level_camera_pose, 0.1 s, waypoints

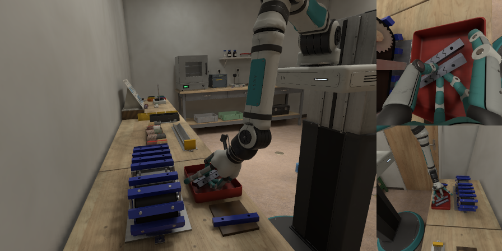R 63 379 666, -45 76 47, 53 65 -54, 19, tips 0 -16 146, 89 -29 145, 9 16 146, -9 15 146, -94 -31 144. Base. Camera 407, -1 26 97, 100 4 0
R516595416455576547553565446019t500500500i500500500m500500500r500500500l500500500 B500500500

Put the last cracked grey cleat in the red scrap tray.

R516595416455576547553565446021t500497500i503499498m502502499r498502500l498499499
